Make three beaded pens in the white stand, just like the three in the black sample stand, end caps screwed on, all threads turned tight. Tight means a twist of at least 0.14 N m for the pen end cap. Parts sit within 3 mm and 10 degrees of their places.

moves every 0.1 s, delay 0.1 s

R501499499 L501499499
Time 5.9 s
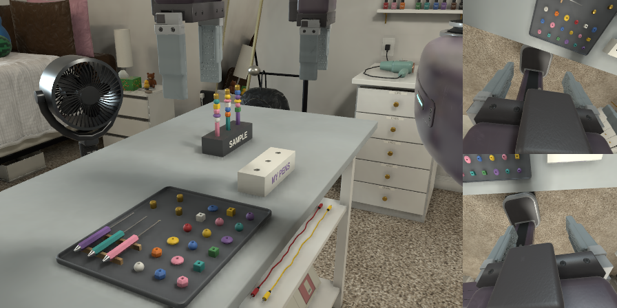C521 R535536446499600500536500593094e563419423 L487530390500600500535500593094e522427351

B500497497
B501489491
B502478482
B503467473
B504457466
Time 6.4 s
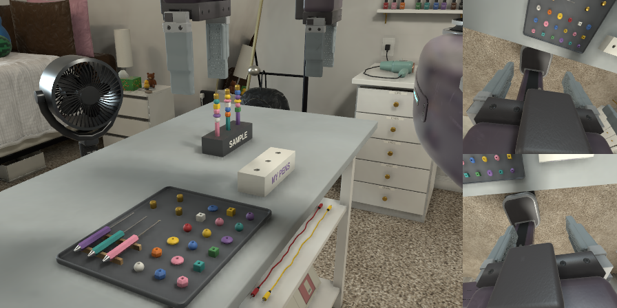C521 R542536456500600501541499591094e569419433 L491530402500600501540499592094e525427363

B504450460
B504444454
B504439450
B504437449
B504436448
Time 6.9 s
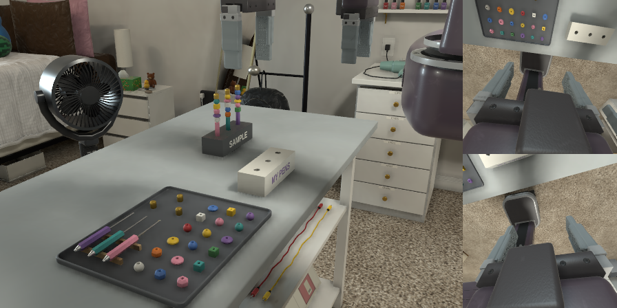C521 R571536492500600501556500583094e594419464 L512530449500600500556500583094e538427403

B504439450
B504443453
B504448458
B503455463
B503465471
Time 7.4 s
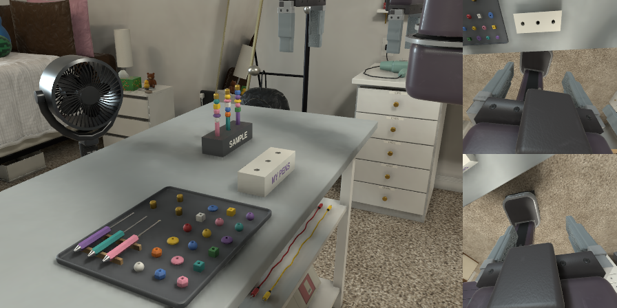C521 R606536522499600500570500572094e623419489 L540530489500600500569500572094e557427438

B502474479
B501485488
hold
hold
hold
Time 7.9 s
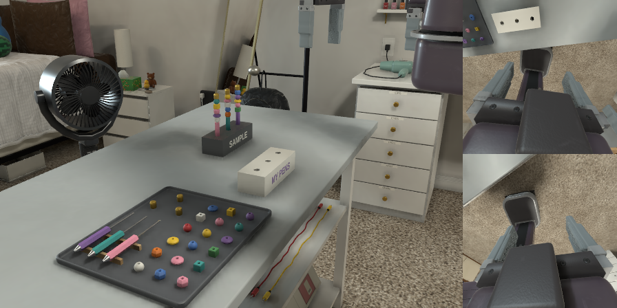C521 R615536527500600501573500569094e631419494 L547530497500600500572500569094e562427446

hold
hold
hold
hold
hold
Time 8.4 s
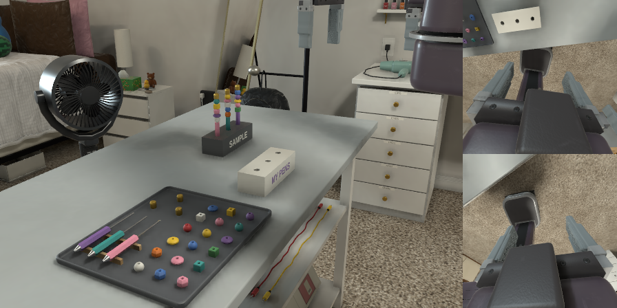C521 R615536527499600500573500569094e631419494 L547530497500600500572500569094e562427447

hold
R500503499e500504500 L500503498e500504500
R500510499e500511500 L500510499e500511500
R500518499e500518500 L501518499e500518501
R501523499e499522502 L501523499e500522502
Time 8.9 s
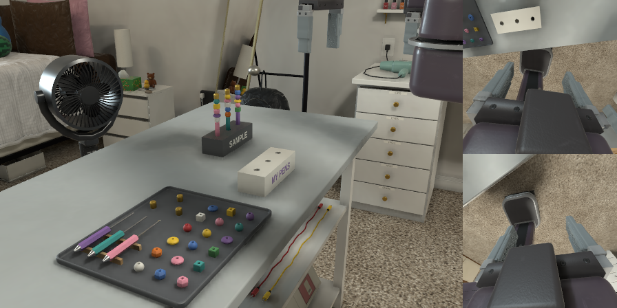C521 R615541527500600501573500569094e630424495 L547535497500600500572500569094e562432447

R501524499e498523504 L500525499e499523502
R500521498e499521502 L500521499e500521501
R500519498e500520500 L500518498e500520500
R500518498e501520499 L500518498e500520499
R500514499e502518496 L500515498e501519498
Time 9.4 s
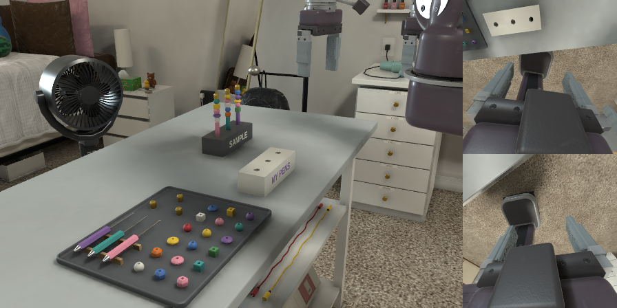C521 R615553527500600501573500569094e630436495 L547547497500600500572500569094e562444447

R500507499e502511496 L500507499e501511497
hold
hold
hold
hold
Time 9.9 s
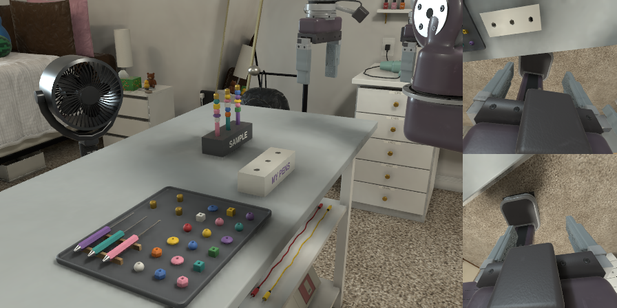C521 R615555527500600501573500569094e630438494 L547549497500600500572500569094e562446446

L492504492498503500460
L482508484496506500460
L472511477494509500460
L465515471492511500500
L461517469491512500500
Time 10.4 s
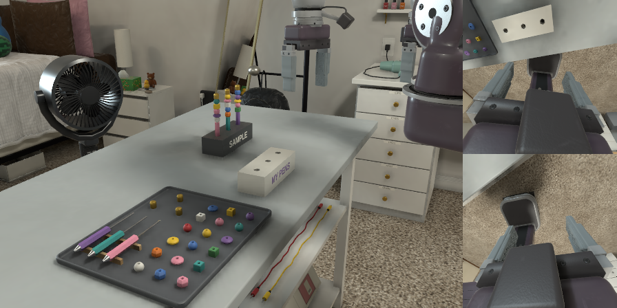C521 R615555527499600501573500569094e630438494 L536554488500600492580505559094e556449447

L460516469491513501500
L460516469491513501460
L461516468491513501469
L460516469491513501500
L459517469491513501500
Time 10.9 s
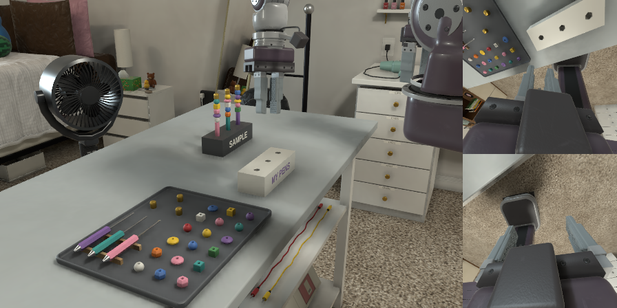C521 R615555527499600501573500569094e630438494 L513564472496597475592513536023e542457448

L459517469491514501500
L460516469491514501500
R501499499 L459515469491513501500
L458516470492513501500
L458516470492513502500
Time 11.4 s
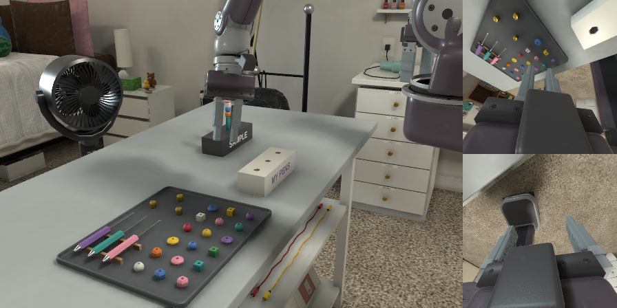C521 R615555527499600501573500569094e631438494 L493572457490592463598516513023e531465448

L458516470491514502500
L459516470491514501500
L459516470491513501500
L459515471491513502500
L458515471491514502500
